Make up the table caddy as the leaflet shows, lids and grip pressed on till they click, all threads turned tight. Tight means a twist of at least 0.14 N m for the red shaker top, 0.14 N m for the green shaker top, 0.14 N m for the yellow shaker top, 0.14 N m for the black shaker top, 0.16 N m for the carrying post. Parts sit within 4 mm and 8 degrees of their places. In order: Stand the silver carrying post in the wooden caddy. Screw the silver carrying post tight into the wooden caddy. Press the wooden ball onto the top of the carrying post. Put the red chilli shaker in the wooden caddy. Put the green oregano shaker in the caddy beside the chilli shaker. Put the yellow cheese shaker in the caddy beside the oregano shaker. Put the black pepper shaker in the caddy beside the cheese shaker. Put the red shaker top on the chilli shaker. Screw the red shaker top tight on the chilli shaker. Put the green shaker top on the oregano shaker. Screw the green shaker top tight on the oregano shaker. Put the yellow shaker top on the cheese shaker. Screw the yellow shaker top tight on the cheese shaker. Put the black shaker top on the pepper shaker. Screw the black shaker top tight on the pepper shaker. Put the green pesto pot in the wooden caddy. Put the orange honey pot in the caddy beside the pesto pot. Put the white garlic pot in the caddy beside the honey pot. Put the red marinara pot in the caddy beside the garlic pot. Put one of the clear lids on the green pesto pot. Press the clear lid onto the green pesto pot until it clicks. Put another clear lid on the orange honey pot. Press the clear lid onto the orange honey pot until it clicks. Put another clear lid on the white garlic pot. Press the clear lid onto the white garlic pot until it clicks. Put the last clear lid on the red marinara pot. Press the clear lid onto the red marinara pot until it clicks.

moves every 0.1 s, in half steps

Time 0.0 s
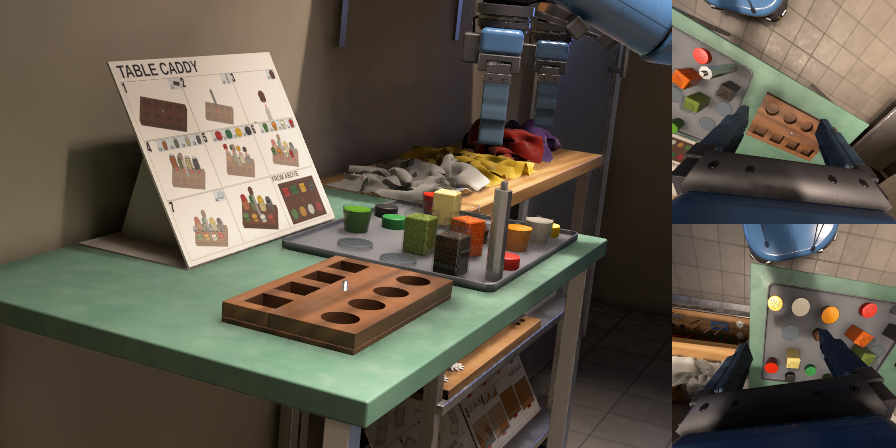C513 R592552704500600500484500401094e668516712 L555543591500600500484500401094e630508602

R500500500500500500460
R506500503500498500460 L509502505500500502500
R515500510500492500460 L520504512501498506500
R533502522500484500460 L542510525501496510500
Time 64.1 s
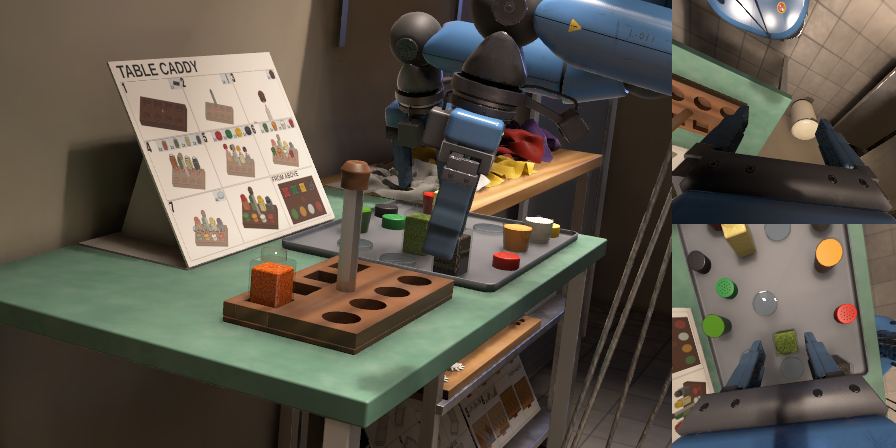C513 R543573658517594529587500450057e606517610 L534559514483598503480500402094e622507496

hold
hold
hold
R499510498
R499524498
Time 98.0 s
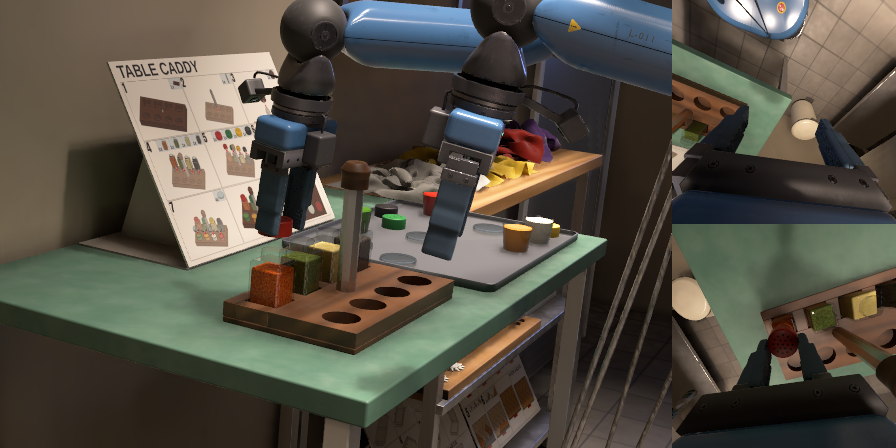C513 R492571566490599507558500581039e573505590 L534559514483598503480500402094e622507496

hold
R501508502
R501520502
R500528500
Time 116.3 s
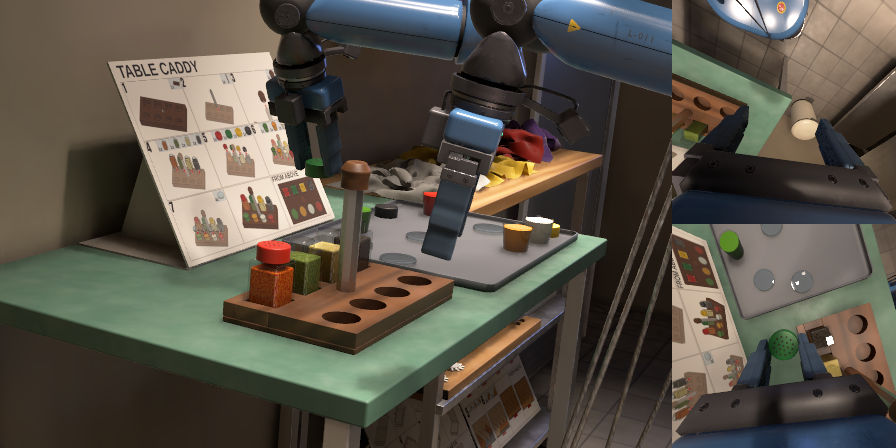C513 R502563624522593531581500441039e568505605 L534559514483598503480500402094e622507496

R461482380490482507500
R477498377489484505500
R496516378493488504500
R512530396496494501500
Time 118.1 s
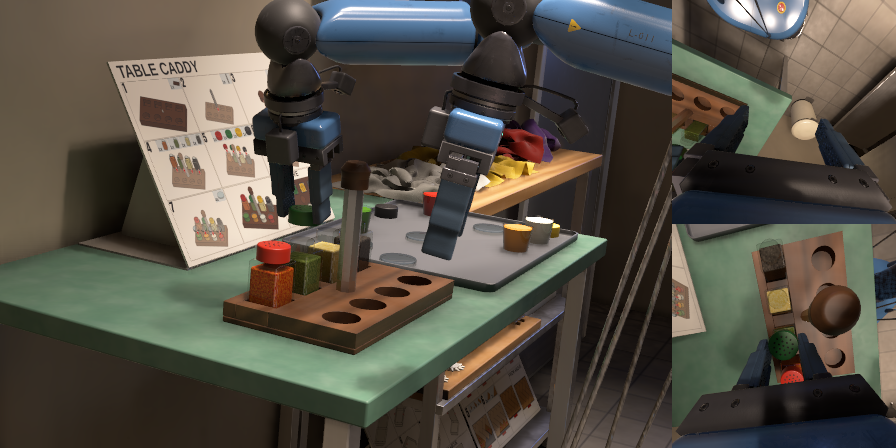C513 R499571582514596526588500453039e566501591 L534559514483598503480500402094e622507496

R501528496
R499530498
R498522501
R500514500
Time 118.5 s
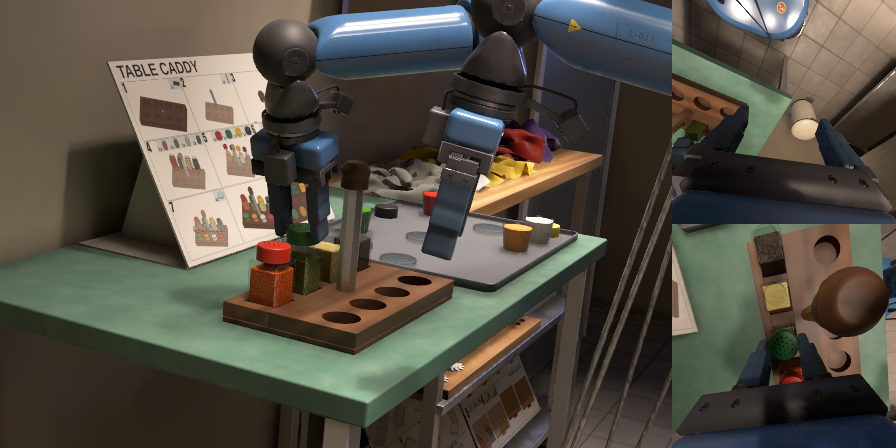C513 R499576582514596526588500453039e564500590 L534559514483598503480500402094e622507496

hold
hold
R501504502498548501500
R501504502498596501500
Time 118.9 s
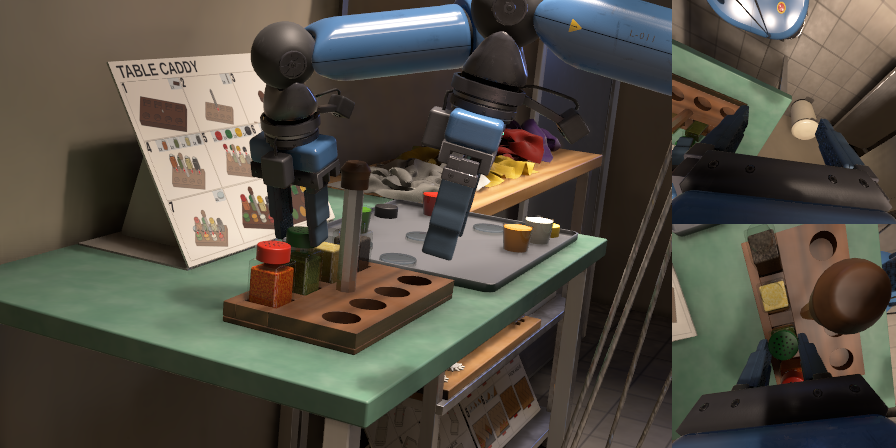C513 R499577581517596523580500441039e562499590 L534559514483598503480500402094e622507496

R501504502500612500500
R502504501500614500500
R502502501500616500500
R502502501500616500500
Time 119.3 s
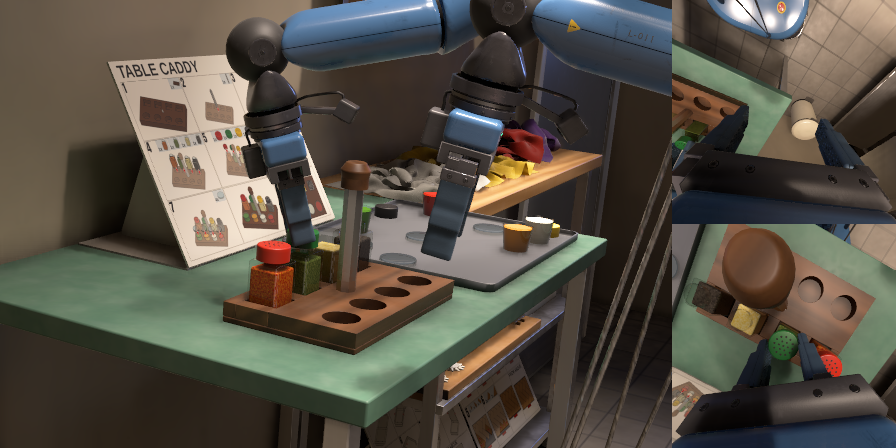C513 R499577582529596502507500400039e556495595 L534559514483598503480500402094e622507496

R502502501500614500500
R502502499500614500500
R502502499500614500500
R502502499499606498510
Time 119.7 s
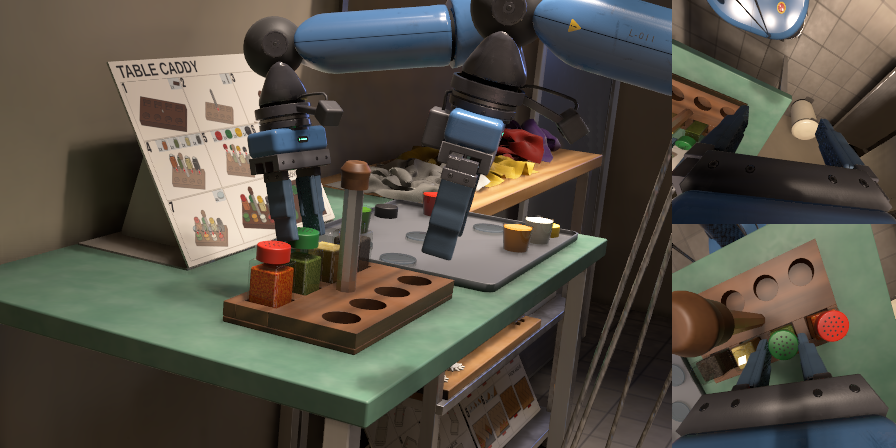C513 R499578582520596479428500431039e565502602 L534559514483598503480500402094e622507496

R502500499498566499509
R502500499500524500500
hold
hold
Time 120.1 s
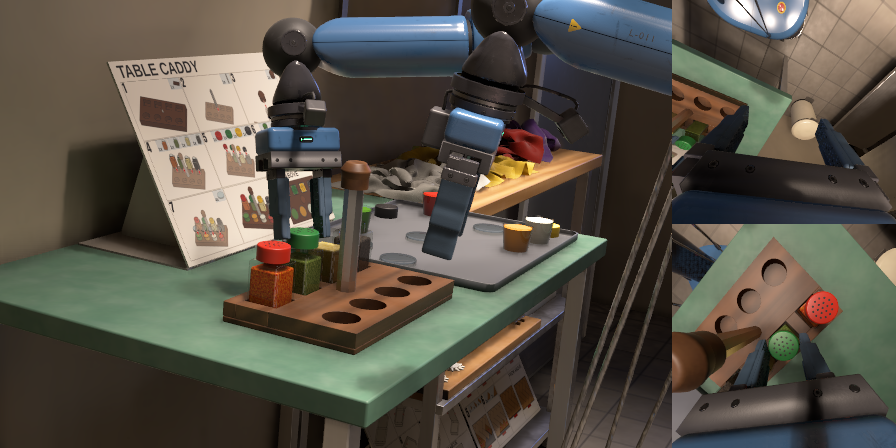C513 R499578582513596474411500455048e570505603 L534559514483598503480500402094e622507496

hold
R500498500500492500500
R500498500500456500500
R500498500500418500500
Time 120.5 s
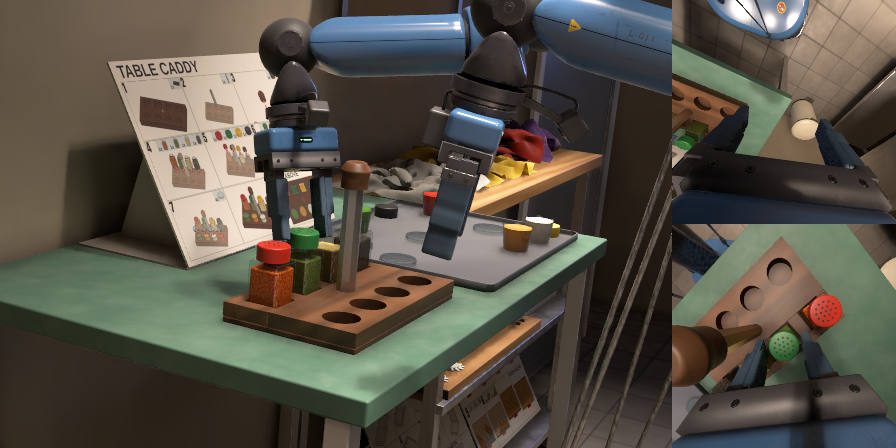C513 R499578582515596475414500449048e567504603 L534559514483598503480500402094e622507496

R498498499500400500500
R498500499500398500500
R499500498500398500500
R502498499500398500500
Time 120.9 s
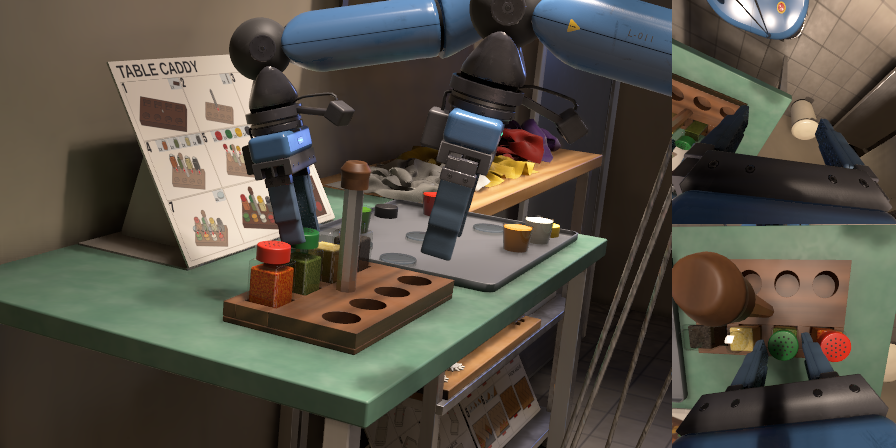C513 R499578582529596494482500402048e557496597 L534559514483598503480500402094e622507496

R502498499501396502500
R500498500501396502500
R502500499500398500500
R499500498500406500486
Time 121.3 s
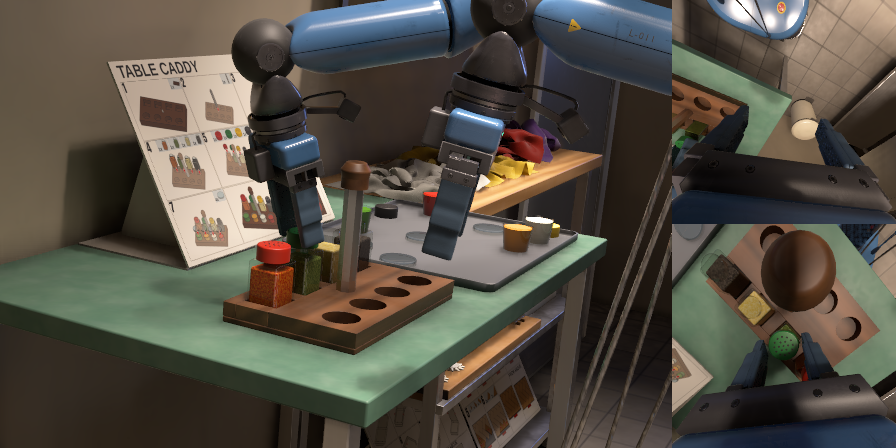C513 R499577582525596514549500413048e559496592 L534559514483598503480500402094e622507496

R500500500500442500500
R500500500500480500500
hold
hold
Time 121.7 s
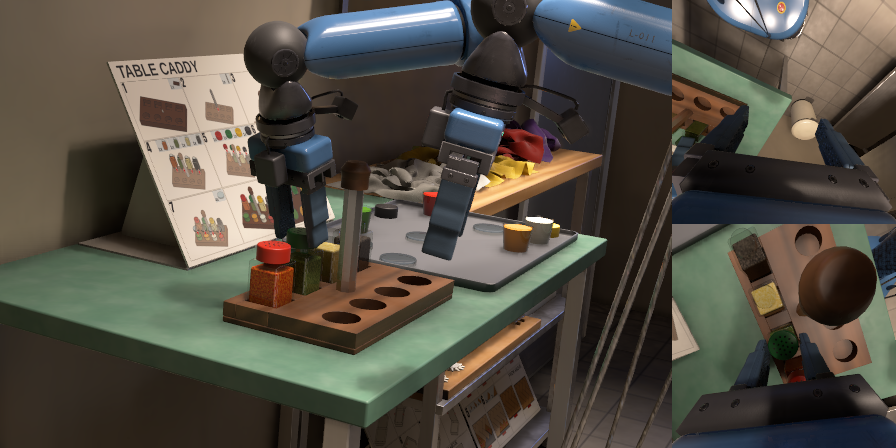C513 R499577582518596522577500436039e562498591 L534559514483598503480500402094e622507496

hold
R500500500500508500500
R500500500500544500494
R500500500500582500500
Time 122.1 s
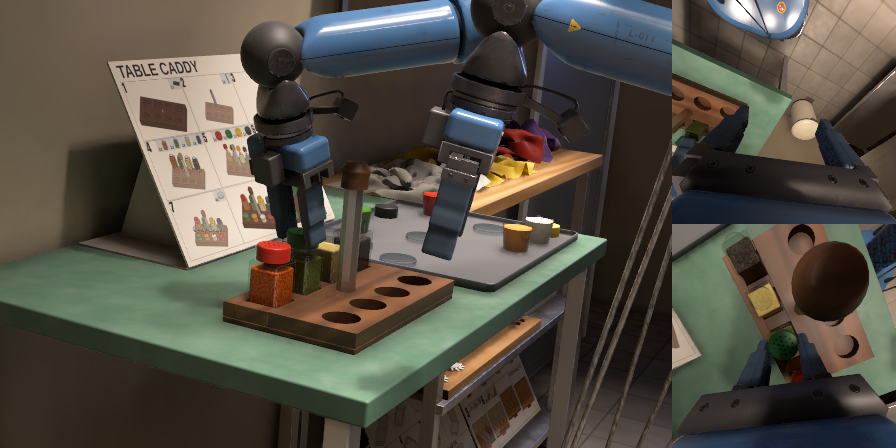C513 R499577582521596519567500425039e560497591 L534559514483598503480500402094e622507496

R501500502500600500500
R501500502500602500500
R500500500500602500500
R502500499500602500500
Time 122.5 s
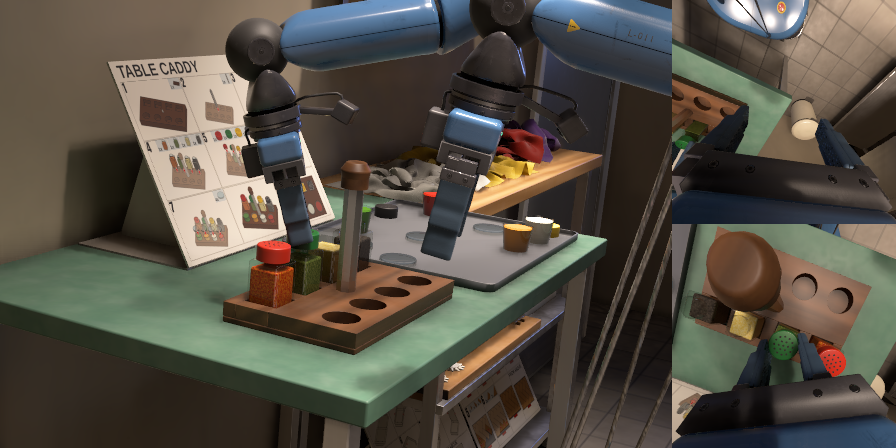C513 R499578582529596499495500400039e556495596 L534559514483598503480500402094e622507496

R502500499500604500500
R502500499500604500500
R500500500500602500500
R500500500498594499510
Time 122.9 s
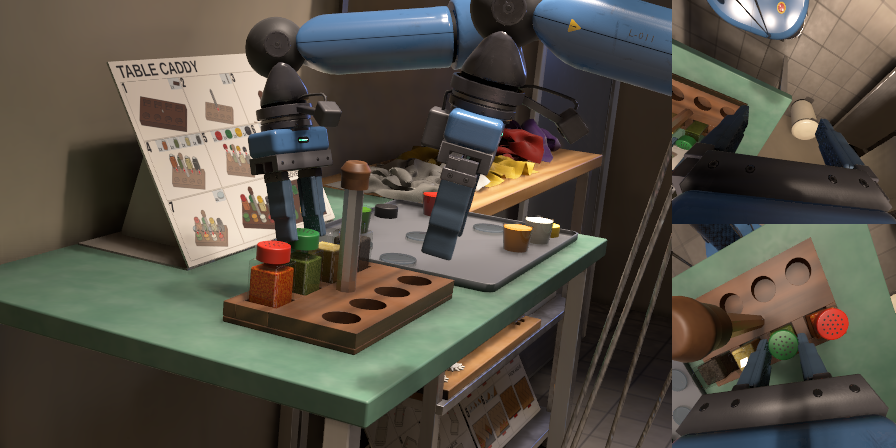C513 R499578582521596481432500426039e565502602 L534559514483598503480500402094e622507496

R500500500498558499509
R500500500500520500500
hold
hold
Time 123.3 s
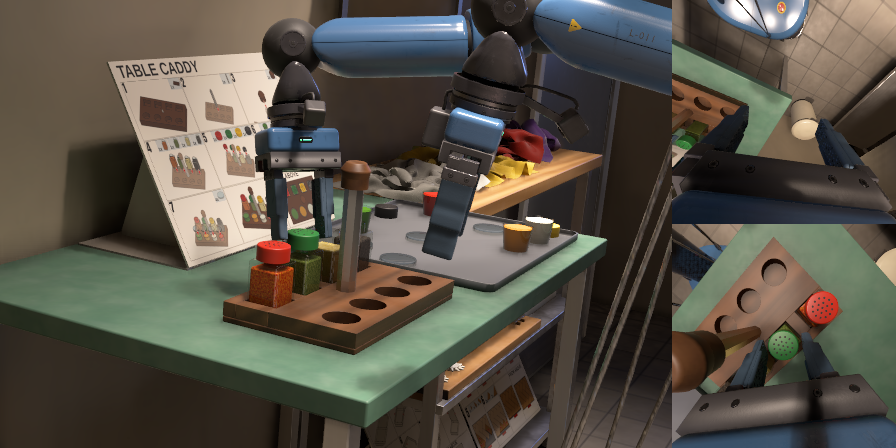C513 R499578582513596474411500455049e569505603 L534559514483598503480500402094e622507496

hold
R502500499500492500500
R502500499500456500500
R500498500500418500500
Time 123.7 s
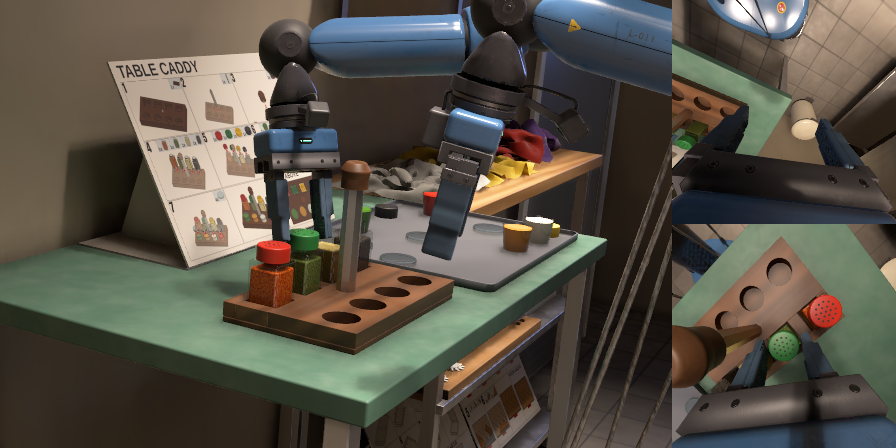C513 R499578582517596476418500442048e567504603 L534559514483598503480500402094e622507496

R498498499500400500500
R498500499500398500500
R499500498500398500500
R502498499501398502500
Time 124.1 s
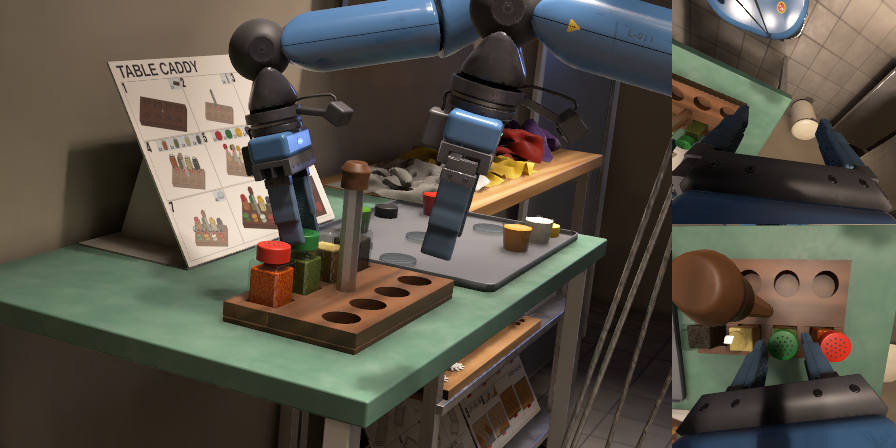C513 R499578582529596494482499402048e557495597 L534559514483598503480500402094e622507496

R502498499501398502500
R502498499500398500500
R500500500500396500500
R500500500500404500487
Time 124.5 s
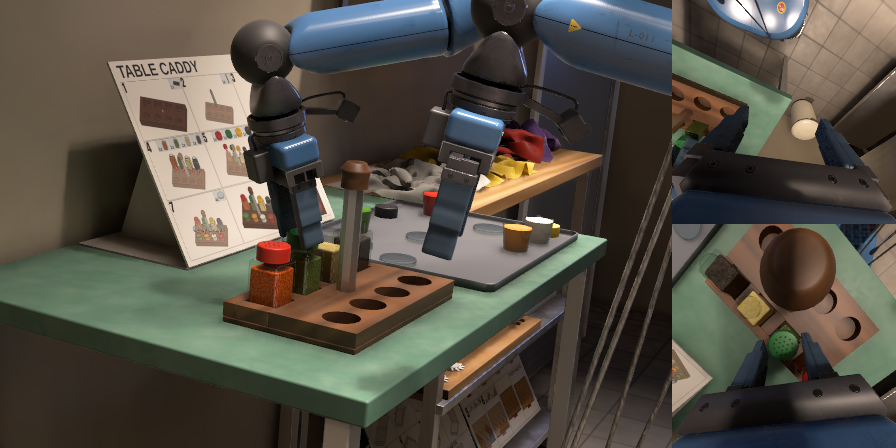C513 R499578582524596516557500418048e558496592 L534559514483598503480500402094e622507496

R500500500500442500500
R502500499500480500500
hold
hold
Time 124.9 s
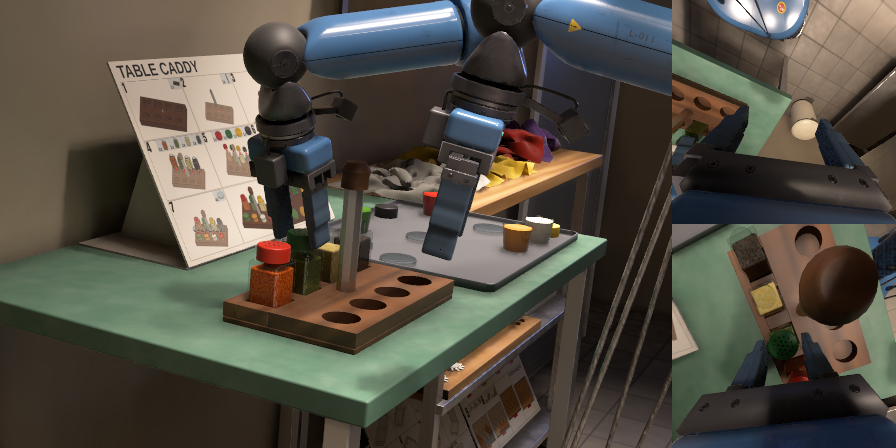C513 R499578582519596522577500436048e561498591 L534559514483598503480500402094e622507496

hold
hold
hold
hold
hold
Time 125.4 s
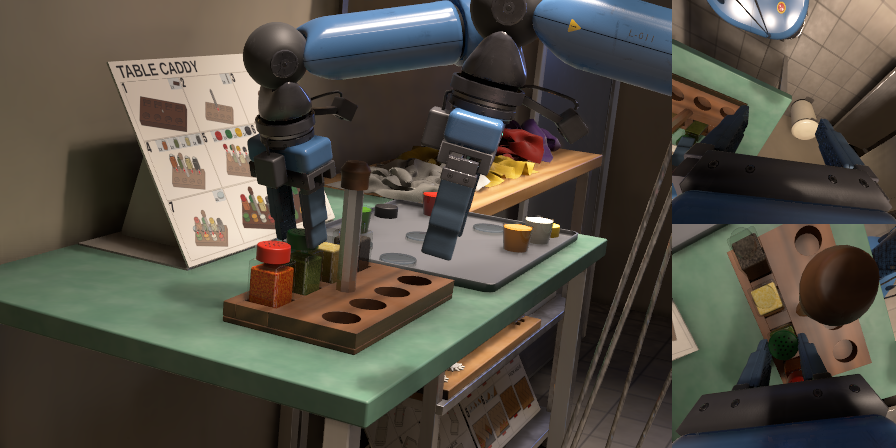C513 R499578582519596522577500436039e561498591 L534559514483598503480500402094e622507496

R500500500500508500494
R500500500500544500500
R500500500500582500500
R498500501500600500500
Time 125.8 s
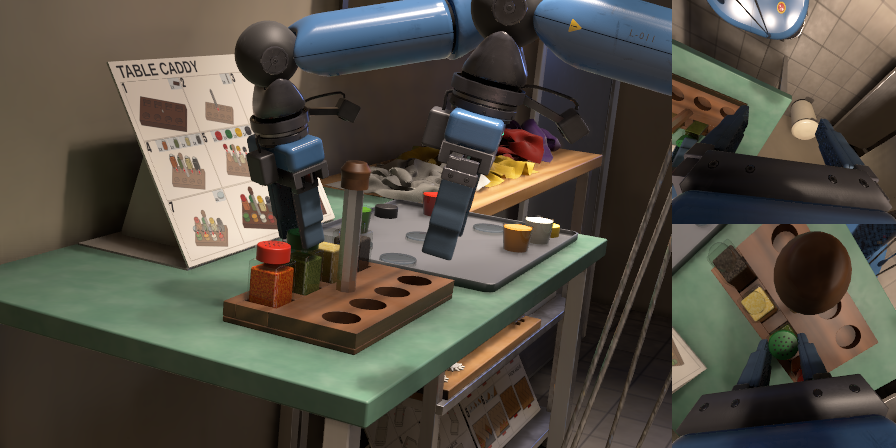C513 R499578582525596515552500415039e558495592 L534559514483598503480500402094e622507496

R499500502500602500500
R501500502500602500500
R501500502500604500500
R502500499500602500500
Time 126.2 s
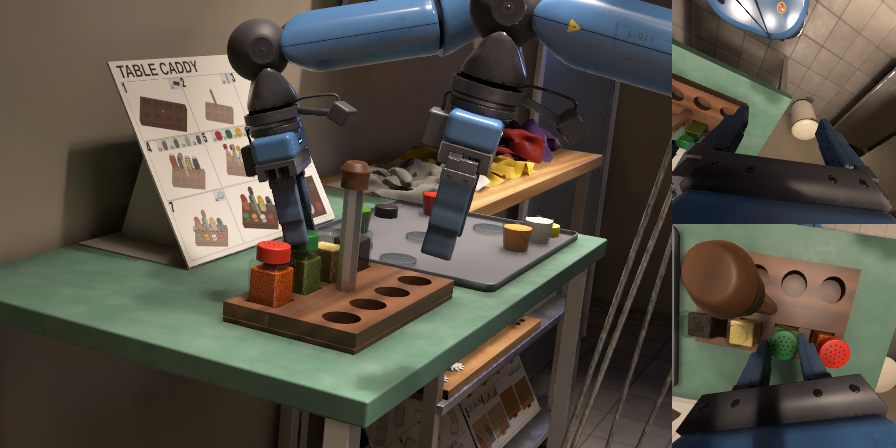C513 R499578582529596495485500401039e557496598 L534559514483598503480500402094e622507496

R502500499500602500500
R502500499500602500500
R500502500500596500510
R500500500499560498509
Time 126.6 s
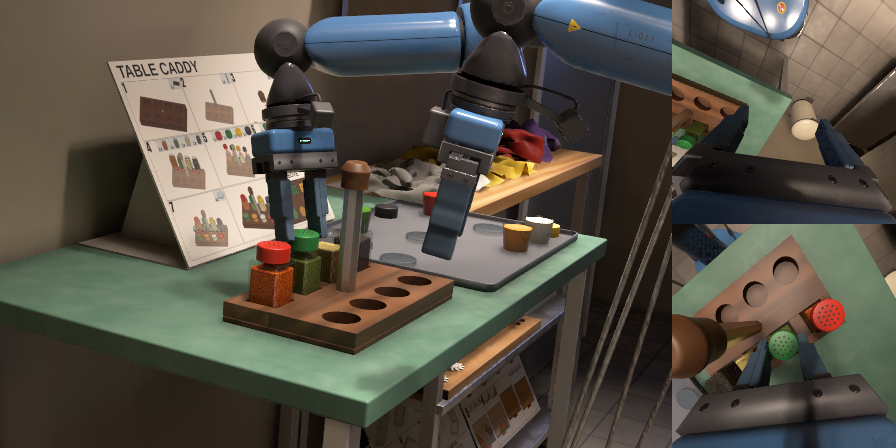C513 R499578582517596477420500440039e568504603 L534559514483598503480500402094e622507496

hold
R500502500500502500500
hold
R500500500
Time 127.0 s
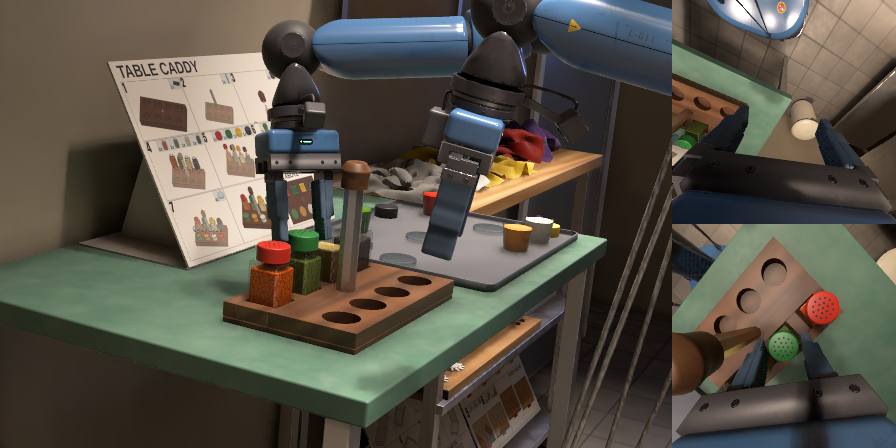C513 R499578582513596474411500455048e569505603 L534559514483598503480500402094e622507496

hold
hold
hold
hold
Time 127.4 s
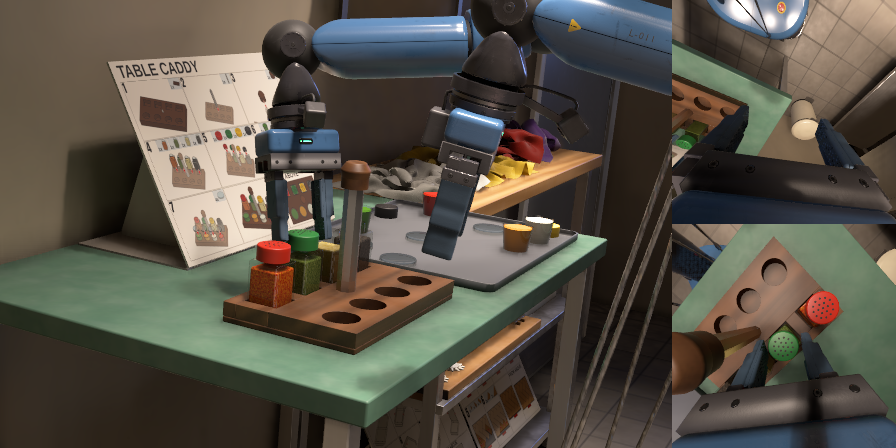C513 R499578582513596474411500455048e569505603 L534559514483598503480500402094e622507496

R499500498500456500500
R499500498500412500500
R498498499502398499500
R498498501502398499500
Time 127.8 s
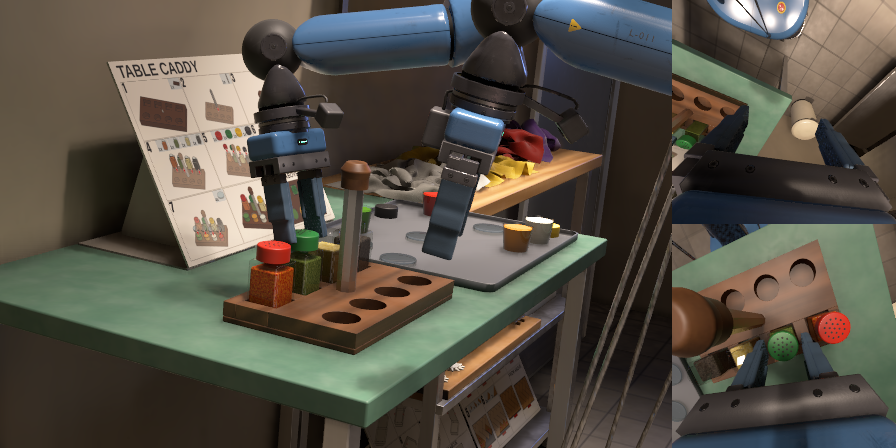C513 R499578582524596484446500416048e561499600 L534559514483598503480500402094e622507496

R500498500500398500500
R502498499500398500500
R502498499500398500500
R502500499500398500500
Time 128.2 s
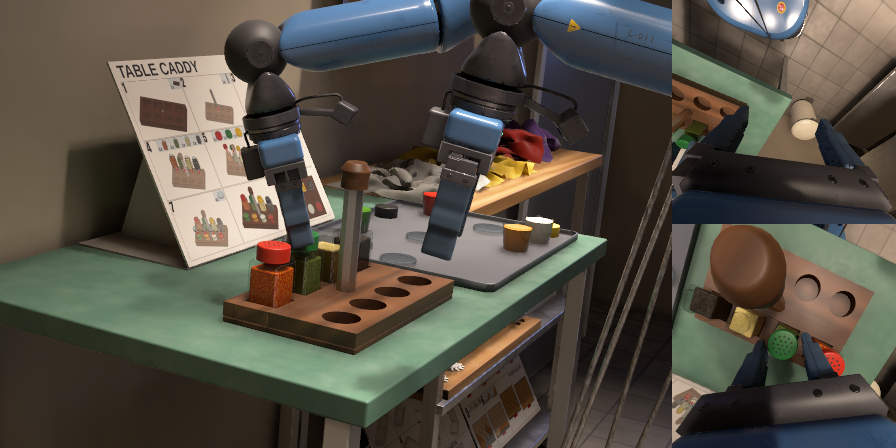C513 R499578582529596506521500402048e555494594 L534559514483598503480500402094e622507496

R502500499500398500500
R500500500500404500487
R500500500500440500500
hold
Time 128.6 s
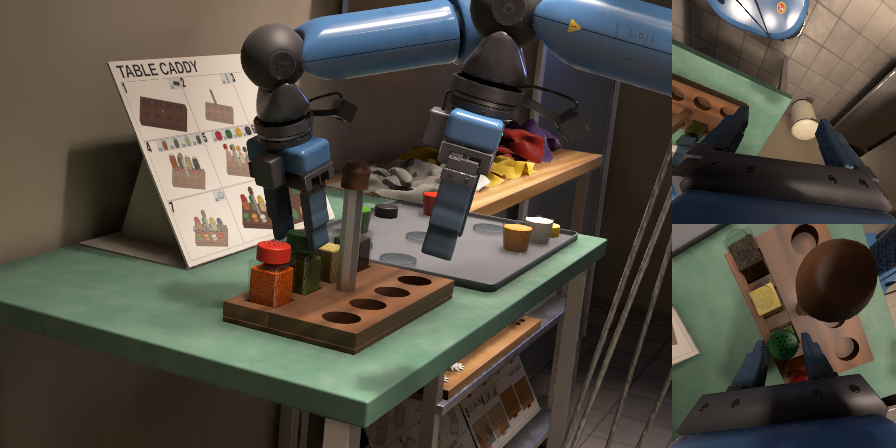C513 R499578582519596522576500435048e561497590 L534559514483598503480500402094e622507496

hold
R500500500
R500500500500500500500
R500500500500506500500
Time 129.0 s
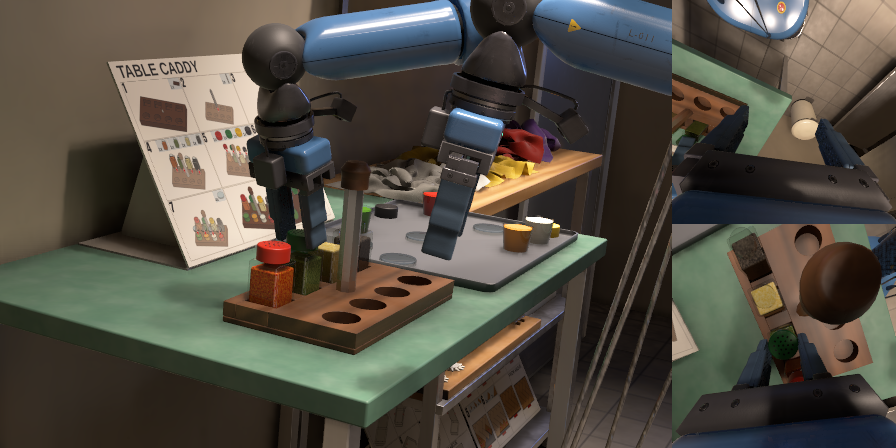C513 R499578582519596522576500436039e561498590 L534559514483598503480500402094e622507496

R500500500500544500493
R500500500500584500504
R500502500500600500500
R500502500500602500500
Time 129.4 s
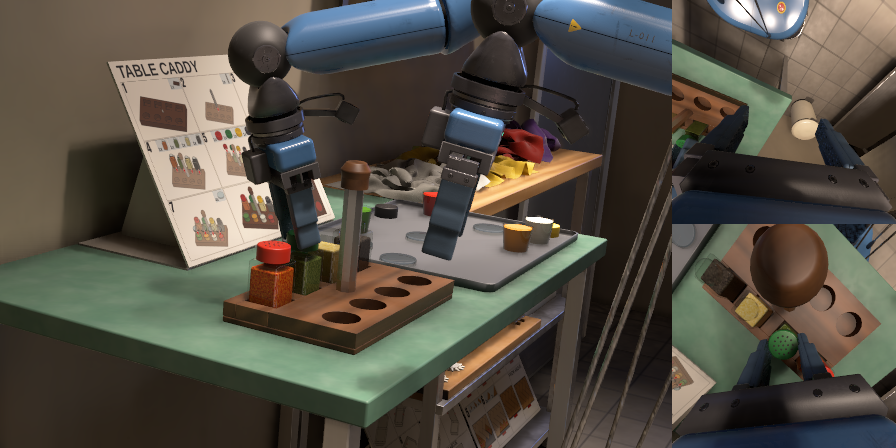C513 R499578582528596510534500406039e555494593 L534559514483598503480500402094e622507496

R500500500498602501500
R500502500500602500500
R502502499500602500500
R502502499501602502500
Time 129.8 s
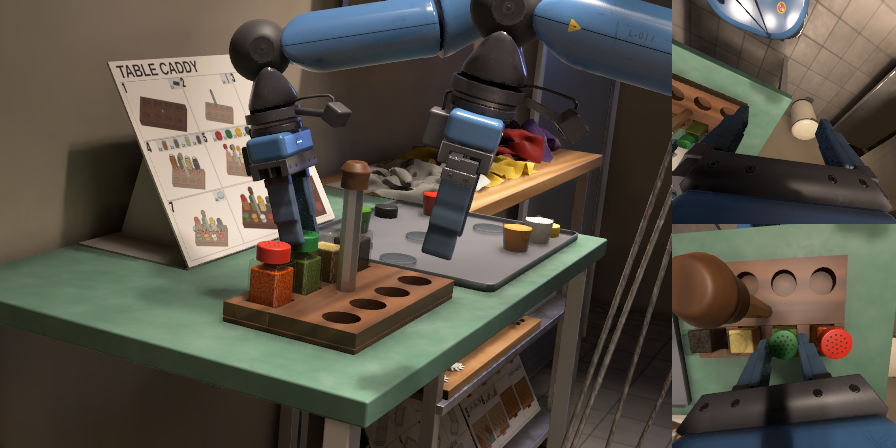C513 R499578582527596487457500410039e558497599 L534559514483598503480500402094e622507496

R502502499500602500500
R502502499500596500510
R502502499500560500509
hold
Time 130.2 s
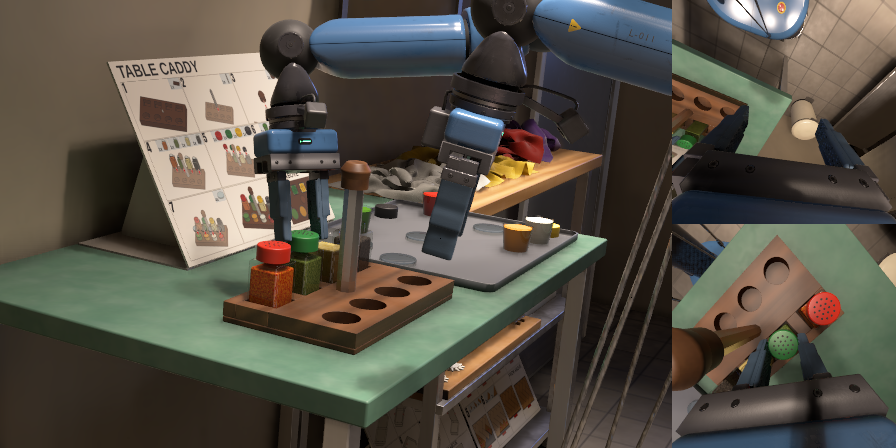C513 R499578582513596474411500454039e569505603 L534559514483598503480500402094e622507496

R499500498500502500500
hold
R500500500
R500500500500492500500
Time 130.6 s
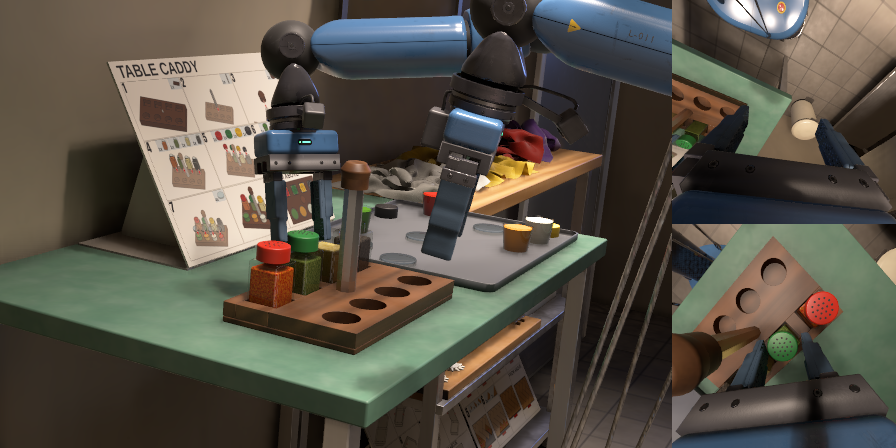C513 R499578582513596474411500455048e569505603 L534559514483598503480500402094e622507496

R500500500500456500500
R500498500500418500500
R498498499500400500500
R498500499500398500500
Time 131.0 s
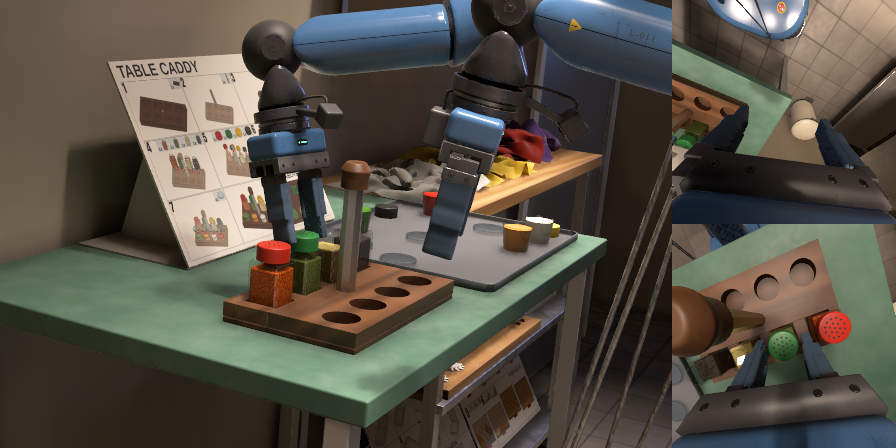C513 R499578582523596482438500422048e560499600 L534559514483598503480499402094e622507496

R499498498500398500500
R502498499501398502500
R502498499501398502500
R502500499500398500500
